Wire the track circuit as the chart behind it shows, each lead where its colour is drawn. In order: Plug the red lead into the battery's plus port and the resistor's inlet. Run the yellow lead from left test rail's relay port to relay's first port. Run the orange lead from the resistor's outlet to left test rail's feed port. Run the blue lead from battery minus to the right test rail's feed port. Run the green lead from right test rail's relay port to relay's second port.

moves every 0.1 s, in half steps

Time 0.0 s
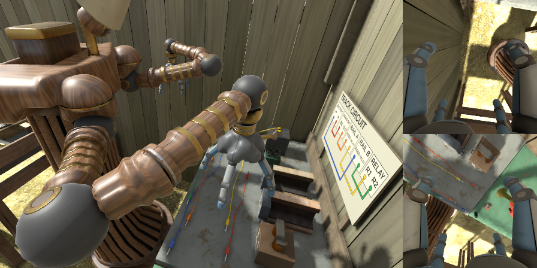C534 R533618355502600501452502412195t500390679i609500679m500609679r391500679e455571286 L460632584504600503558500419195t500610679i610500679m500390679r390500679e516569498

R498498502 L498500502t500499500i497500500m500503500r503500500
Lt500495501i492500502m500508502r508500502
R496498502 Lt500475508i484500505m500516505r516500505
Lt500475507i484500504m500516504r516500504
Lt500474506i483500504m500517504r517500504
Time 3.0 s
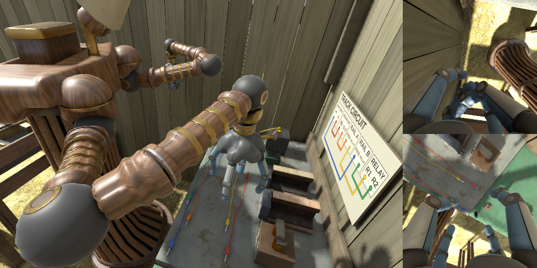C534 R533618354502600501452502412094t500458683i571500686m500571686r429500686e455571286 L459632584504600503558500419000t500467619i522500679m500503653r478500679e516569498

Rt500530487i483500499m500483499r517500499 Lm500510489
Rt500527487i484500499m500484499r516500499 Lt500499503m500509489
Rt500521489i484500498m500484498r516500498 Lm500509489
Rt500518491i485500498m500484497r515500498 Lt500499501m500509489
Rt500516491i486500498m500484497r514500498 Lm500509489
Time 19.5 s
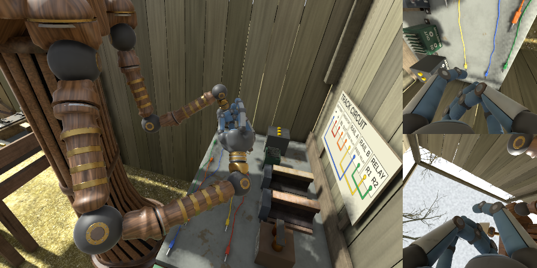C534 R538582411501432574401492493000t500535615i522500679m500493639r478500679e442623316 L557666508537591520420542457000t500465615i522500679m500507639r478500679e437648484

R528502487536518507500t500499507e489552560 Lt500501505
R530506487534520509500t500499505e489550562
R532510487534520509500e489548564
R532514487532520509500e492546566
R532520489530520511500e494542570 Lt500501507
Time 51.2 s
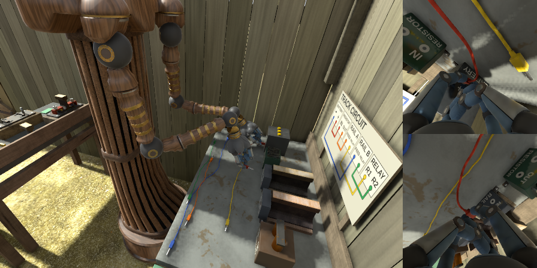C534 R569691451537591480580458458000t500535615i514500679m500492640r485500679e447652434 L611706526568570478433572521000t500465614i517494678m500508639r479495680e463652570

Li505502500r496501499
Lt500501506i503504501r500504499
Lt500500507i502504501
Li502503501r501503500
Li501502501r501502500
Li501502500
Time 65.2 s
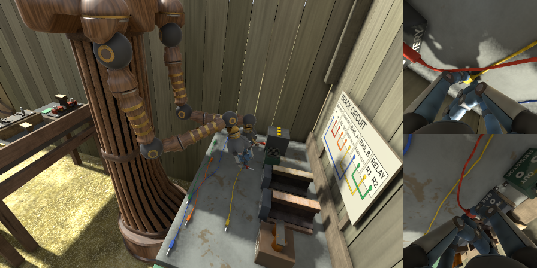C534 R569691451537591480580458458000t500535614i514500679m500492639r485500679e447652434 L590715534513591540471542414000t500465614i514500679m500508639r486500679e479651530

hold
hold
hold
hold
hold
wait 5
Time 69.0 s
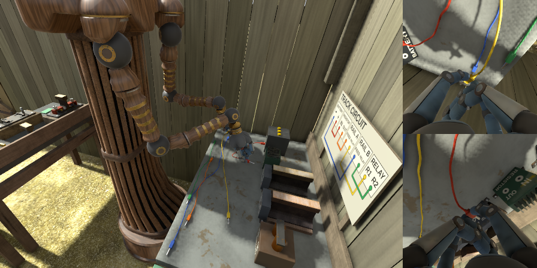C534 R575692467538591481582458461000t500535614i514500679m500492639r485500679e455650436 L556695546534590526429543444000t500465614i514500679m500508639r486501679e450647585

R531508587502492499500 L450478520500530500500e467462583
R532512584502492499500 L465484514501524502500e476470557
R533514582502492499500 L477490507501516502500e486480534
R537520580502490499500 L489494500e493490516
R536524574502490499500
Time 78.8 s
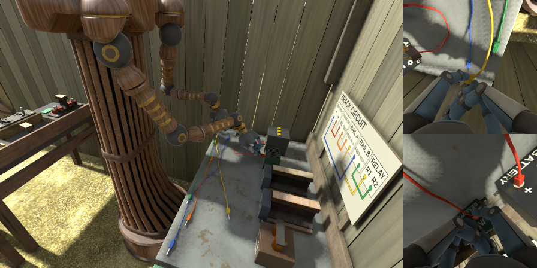C534 R601705495559579482575438478000t500535614i516505679m501492639r485505678e476641446 L550692549537591521421542456000t500465614i514500679m500508639r486501679e444639600

Ri507499500r493499500
Rt500499507i507497500r493498500
Rt500499505i504497500r494497500
Ri502497500r497497500
Ri500498500r499497500
Rt500499506i500498500
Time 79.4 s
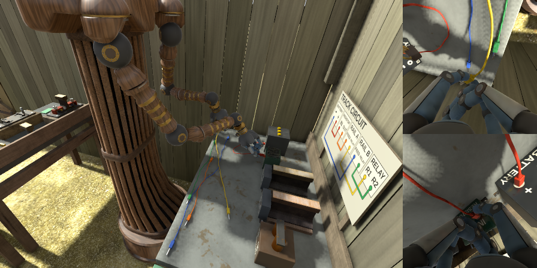C534 R601706495559579482575438478000t500535614i522501679m501493639r478501678e476641446 L550692549537591521421542456000t500465614i514500679m500508639r486501679e444639600

hold
Rt500499507
hold
hold
R479486496501506502500
R459474489501514502500t500499505
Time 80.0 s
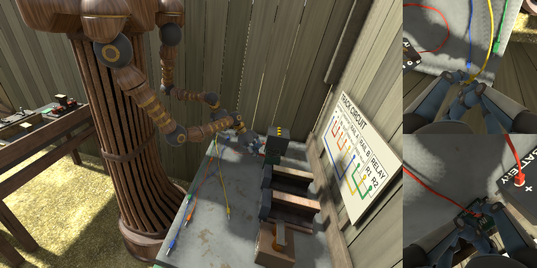C534 R598704494558579481575439475000t500535615i522500679m501493640r478500678e475641446 L550692549537591521421542456000t500465614i514500679m500508639r486501679e444639600

R442468469503522501500r500500501
R432468444502528504500
R432474424502530506500t500499506
R438480417502530506500
R443486413502532506500t500500507
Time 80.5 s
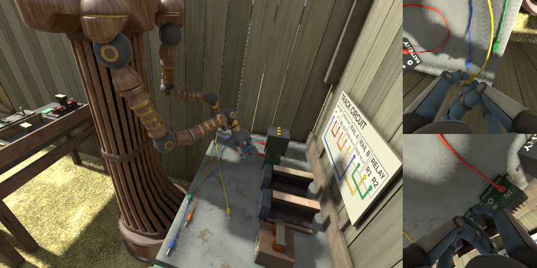C534 R581697477548582470569443455000t500535614i522500679m501492639r477500679e461647442 L550692549537591521421542456000t500465614i514500679m500508639r486501679e444639600

R446488410502532504500
R449490406502532504500
R450494404502532506500
R450496404502532506500t500499505
R452496403502532504500
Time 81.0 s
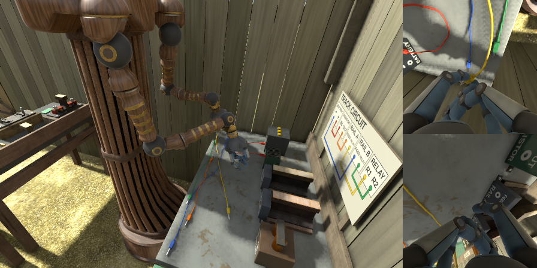C534 R567696451535585461555447435000t500535615i522500679m501493640r477500679e450651437 L550692549537591521421542456000t500465614i514500679m500508639r486501679e444639600

R454498402502532504500
R456500401502532504500t500499506
R458502401503530503500
R458504401503530503500t500499507
R458506401503532503500
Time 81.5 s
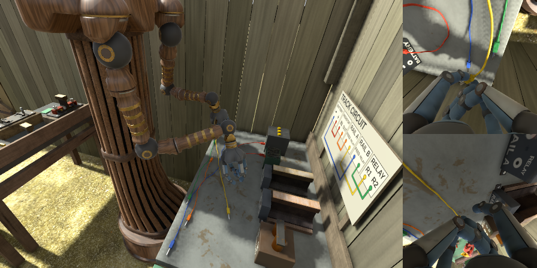C534 R555697424520587456535452420000t500535614i522500679m501492639r477500679e441653434 L550692549537591521421542456000t500465614i514500679m500508639r486501679e444639600

R458508403503532503500
R461512404505530502500
R463518409505530502500t500499505
R468522422503530503500
R475522439503528501500
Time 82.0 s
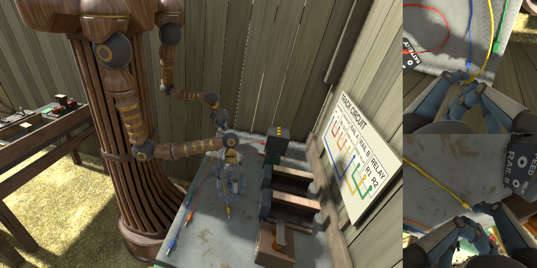C534 R545702400505590457511456411000t500535614i522500679m501493640r477500679e438653431 L550692549537591521421542456000t500465614i514500679m500508639r486501679e444639600

R485520463502520499500t500499506
R492518481502512499500
R495510493502506499500t500500507
R497502499500502500500
hold
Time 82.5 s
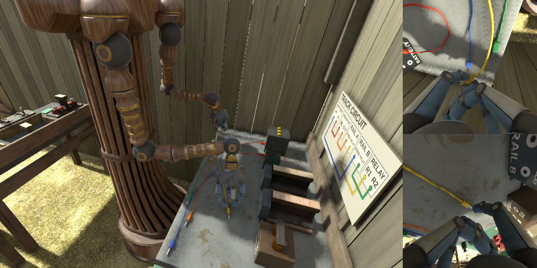C534 R544705396502590457503457410000t500535615i522500679m501493639r477500679e439653430 L550692549537591521421542456000t500465614i514500679m500508639r486501679e444639600

hold
R496508502t500499505
R494518502500502500500
R494528502
R496532502502502499500t500499506
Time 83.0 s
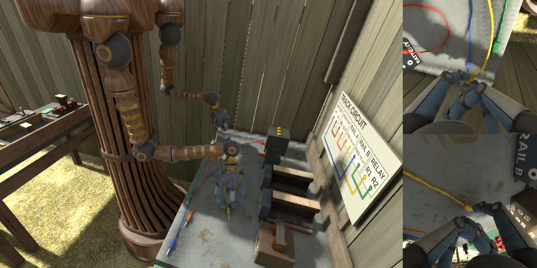C534 R543710397501590457502457410000t500535614i522500679m501493639r477500679e439653431 L550692549537591521421542456000t500465614i514500679m500508639r486501679e444639600

R496528502502502499500
R498522501502502499500t500499507
R497516499
R497510499500502500500
hold
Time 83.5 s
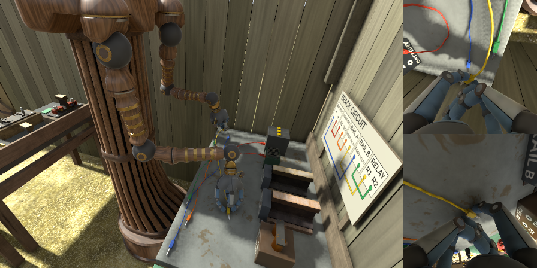C534 R543715397500591458501458409000t500535615i522500679m501493640r477500679e439653430 L550692549537591521421542456000t500465614i514500679m500508639r486501679e444639600

Rt500499505
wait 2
Rt500499506i493500500r507500499
hold
Rt500500507i492500499r508500499
Ri490500496r509500497
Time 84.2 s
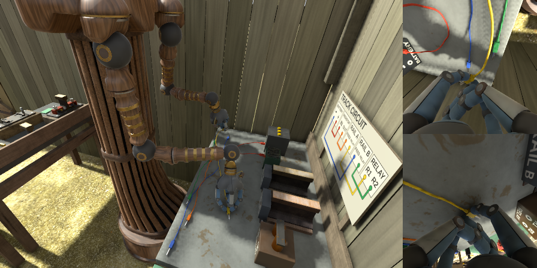C534 R543715397500591458501458409000t500535614i515500679m501492639r484500679e439653430 L550692549537591521421542456000t500465614i514500679m500508639r486501679e444639600

Ri489500495r510500496
Ri489500494r511500495
Rt500499505i489500495
hold
hold
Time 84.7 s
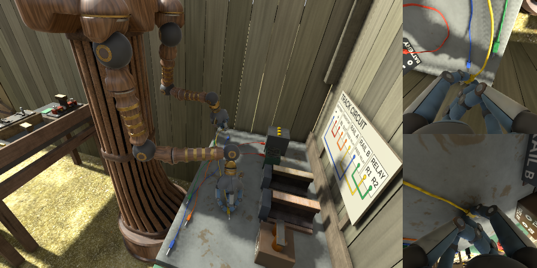C534 R543715397500591458501458409000t500535615i514500679m501493640r485500679e439653430 L550692549537591521421542456000t500465614i514500679m500508639r486501679e444639600

R497488497500492500500t500499506 L502498478500506500500
R496476495500484500500 L506498452500510500500
R494464491499478498500 L510500425500516500500
R495456489499472498500 L516500405499520498500e543526457
R494452485500468500500 L517500398499520498500e547528451
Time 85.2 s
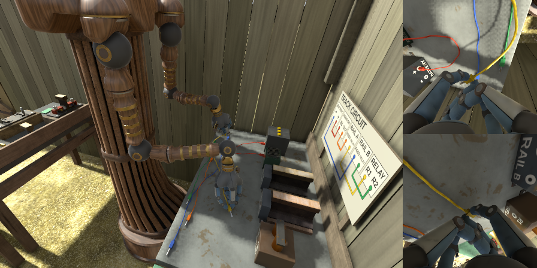C534 R543706395509591459518458411000t500535614i514500679m501493639r485500679e434654431 L553693530540591516416543467000t500465614i514500679m500508639r486501679e450644593

R492454481500466500500 L516502396500520500500e543528441
R495456476500468500500 L519502397500522500500e538526435
R495458472500468500500 L519502397500522500500e535524432
R496462463498468501500 L517502398499522498500
R496470458498468501500 L517502398497522499500
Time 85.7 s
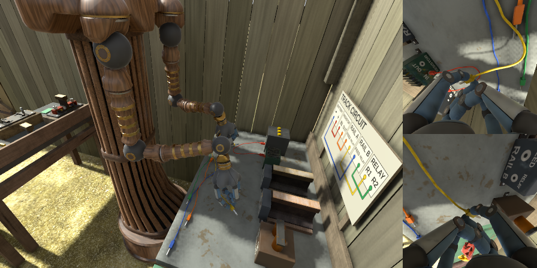C534 R542695388521591463546458422000t500535615i514500679m501493640r485500679e428654431 L559694502542591508411542485000t500465614i514500679m500508639r486501679e461651574

R497478456500468500500 L520504399498522501500
R498484453500468500500 L520504399500522500500
R502494452499468498500 L520506399499522498500
R506504450499468498500 L520508401499522498500
R507514454500468500500 L522508400499522498500
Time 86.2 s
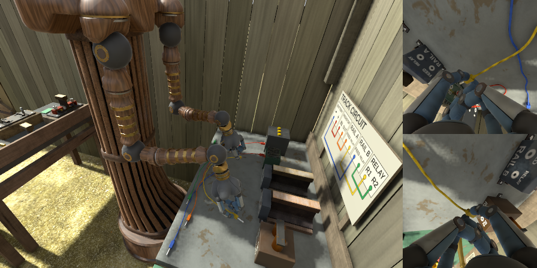C534 R544693374531591472568458440000t500535615i514500679m501493640r485500679e426654430 L565696473542591499409542504000t500465614i514500679m500508640r486501679e466654551

R509520458500468500500 L523510402497522499500
R512526465499466498500 L524514406497522499500
R514530471499466498500 L527516411499522498500
R513528480499468498500 L524518426499520498500
R511524489499470498500 L521520446497520499500
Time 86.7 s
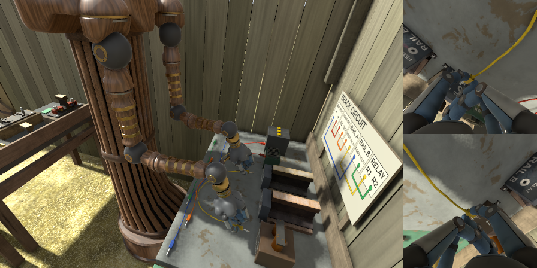C534 R548702366539591483583457464000t500535614i514500679m501493639r485500679e430654428 L572701448541591491412542522000t500465614i514500679m500508639r486501679e469652529

R507516495500478500500 L518518469497516499500
R504508500500486500500 L513516488497510499500
R501502502498492501500
L500502504
hold
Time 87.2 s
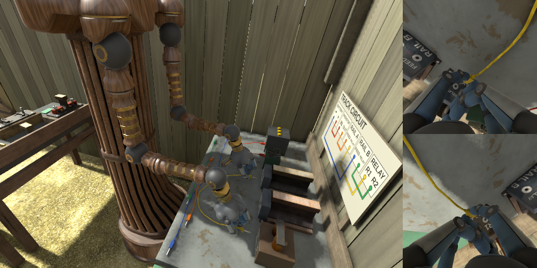C534 R549704366540591487586458472000t500535615i514500679m501493640r485500679e431654427 L575704445541590487414543528000t500465614i514500679m500508639r486501679e471652525

L499498503500500500500
hold
hold
R500498504 L500500504
R500498506 L500500506
hold
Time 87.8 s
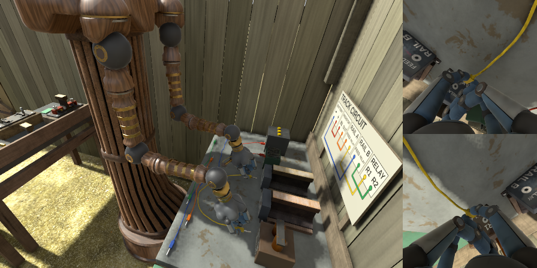C534 R549704366540591487586458472000t500535614i514500679m501492639r485500679e431654427 L575704445540591487414542528000t500465614i514500679m500508639r486501679e471652526

hold
hold
hold
R506498500502500499500 L506498500500502500500
R514498497 L516496498500506500500e503494475
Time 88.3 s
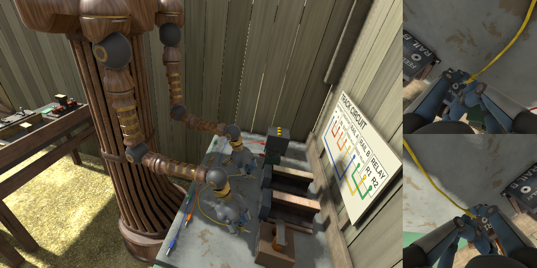C534 R550704366540591487586458472000t500535615i514500679m501493640r485500679e432654427 L576704445540591487414542529000t500465614i514500679m500508639r486501679e471652525

R519496494 L520498496e505494470
R520498496 L519498494e508494473
R516498498 L519498499e510494477
R514496498 L514496497e510494481
R513496499 L512496497
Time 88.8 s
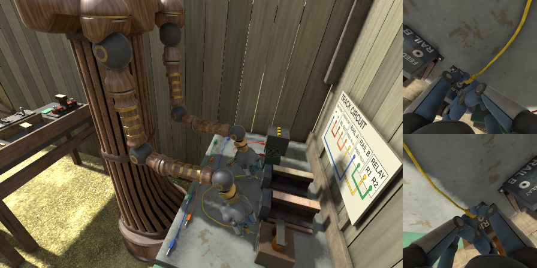C534 R555704364540591488586458472000t500535614i514500679m501493639r485500679e437653425 L581704443540591486414542530000t500465614i514500679m500508640r486501679e472650519

R510498498 L511498500
R508498499 L508498499
R506498500 L506498498
hold
L501498502
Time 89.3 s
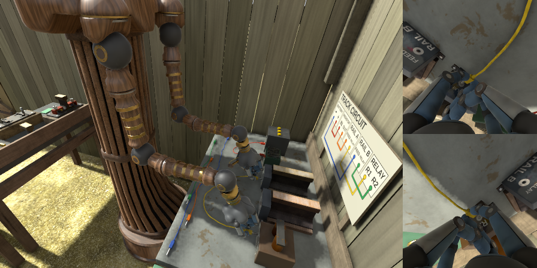C534 R557704363540591488586458472000t500535615i514500679m501493640r485500679e439653424 L583704442540591486414542530000t500465614i514500679m500508639r486501679e473649517

R499496503
hold
hold
hold
R506498500 L506498500
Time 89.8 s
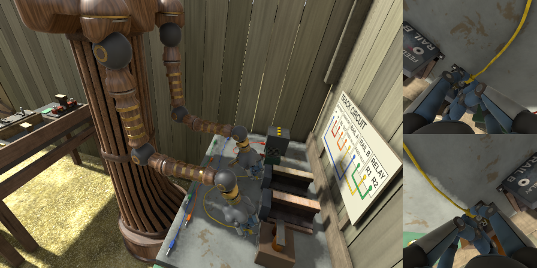C534 R557704363540591488586458472000t500535615i514500679m501493640r485500679e439653424 L584704442540591486415542530000t500465614i514500679m500508640r486501679e474649517

R516498496 L514496497
R517498495 L516496498501500502500
R514496497 L514498498
R509496501 L510498498
hold
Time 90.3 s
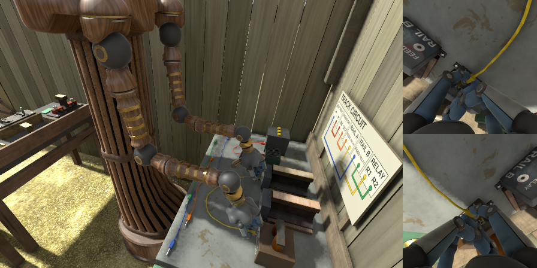C534 R561704362540591488586458472000t500535614i514498679m501493639r485498679e443652423 L587704441539591487414541530000t500465614i514502679m500508639r486503679e476648513

R501498502
hold
Lt500500508i507500501r493500501
Lt500501506
Lt500501505
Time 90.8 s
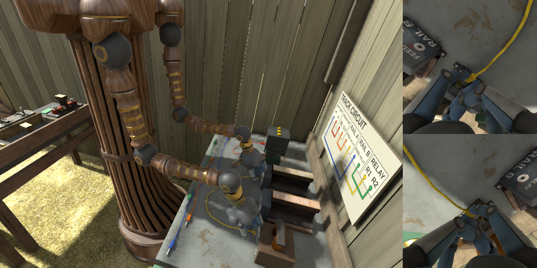C534 R561704362540591488586458472000t500535615i514498679m501493640r485498679e443652423 L587704441539591486414542530000t500465614i519502679m500508640r481503680e476648513

Li507499500r495499500
Lt500501506i503499499r498498499
Lt500501507i501499499r499498499
Li500499500r500498499
Lt500500508
hold
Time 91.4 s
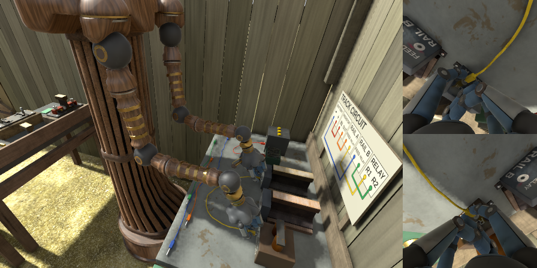C534 R561704362540591488586458472000t500535614i514498679m501492639r485498679e443652423 L587704441539591486414542530000t500465614i523501679m500508639r478501679e476648513

hold
Lt500501505
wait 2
Rt500499505i507500501r493500501 Lt500501506
Rt500499506 Lt500501507
hold
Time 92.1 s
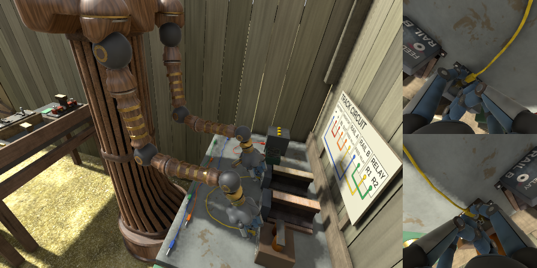C534 R561704362540591488586458472000t500535614i517498679m501493640r481498679e443652423 L587704441539591486414542530000t500465614i523501679m500508639r478501679e476648513

Rt500500507i507501500r495500500
Ri503501499r498501499
Ri502501499
Rt500499507i500501500r500501500 Lt500501506
Rt500499505r500501500 Lt500501505
hold
Lt500501506
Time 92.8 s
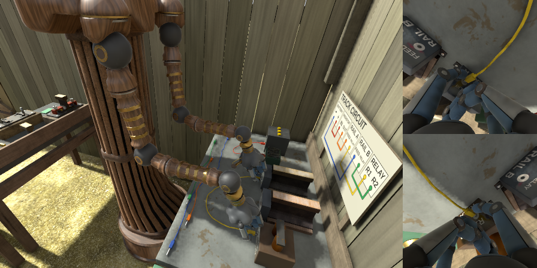C534 R561704362540591488586458472000t500535614i522500679m501493639r478500679e443652423 L587704441539591486414542530000t500465614i523501679m500508639r478500679e476648513

Rt500499506 Lt500501507
hold
R497498503498500496500t500499507 L497500503498500496500t500500508
R483506507494500485500 L482506509494500485500
R472510511491500471500 L467510514491500473500
R470506512490500470500 L467508514490500470500t500501505
R478504509493500477500t500499505m499493489 L478506509490500476500
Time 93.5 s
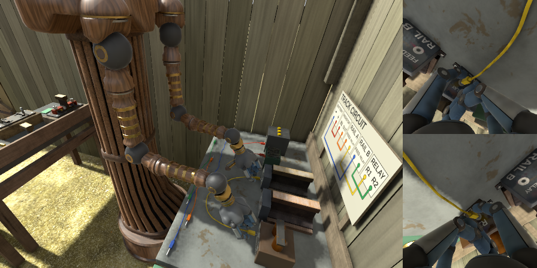C534 R557705363554582483578443475000t500535615i522500679m501493640r478500679e429654428 L583705443553583482422556527000t500465615i523500679m500507640r478500679e470652528

R491504504497500486500 L491504504493500488500
Lt500501506
Rt500499506 Lt500501507
hold
Rt500500507
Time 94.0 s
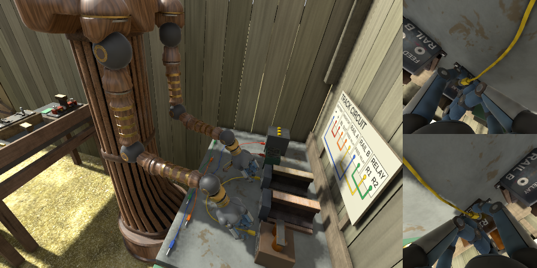C534 R557706364559579482575438475000t500535614i522500679m501492639r478500679e425654430 L582706443558579480425561526000t500465614i523500679m500508639r478500679e469653532

hold
R495496504 L495498504
Rt500499507 L495498504t500501506
Rt500499505 Lt500501505
hold
